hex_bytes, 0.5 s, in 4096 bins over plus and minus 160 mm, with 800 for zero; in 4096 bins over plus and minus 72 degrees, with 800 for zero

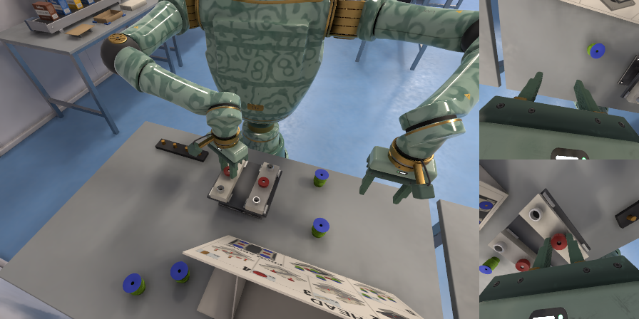R -45 545 430, 0 100 -1, -68 0 73, 28. L 314 488 310, 0 100 -1, -93 1 36, 62. Base. Camera 655, -2 76 65, 100 3 0

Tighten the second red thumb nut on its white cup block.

7F97FA7F67FA7FA31AA6C8008008008008008006ED800800800
